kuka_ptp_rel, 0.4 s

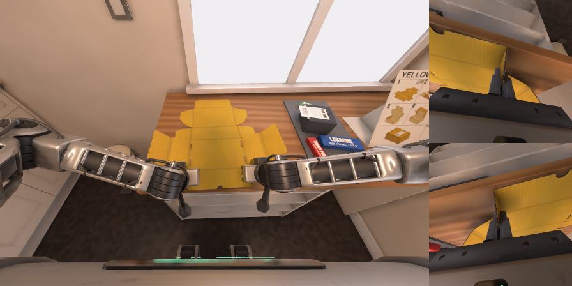R joints 63 46 -105 132 24 -78 95, 349 -134 839, 48 5 -88, -6 100 3, 2. L joints 67 35 -110 130 25 -86 111, 336 98 838, 48 0 -87, -6 100 -4, 2. Torso joints 441. Base. Head 0 52. Camera 115 0 1307, 62 0 -79, 0 -100 0

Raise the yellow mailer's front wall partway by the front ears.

R: PTP_REL {A1 7.49, A2 -3.01, A3 4.22, A4 -8.78, A5 28.44, A6 1.33, A7 -11.36}
R: GRIP(0.3)
L: PTP_REL {A1 6.03, A2 1.06, A3 6.06, A4 -7.61, A5 26.83, A6 7.08, A7 -12.82}
L: GRIP(0.3)
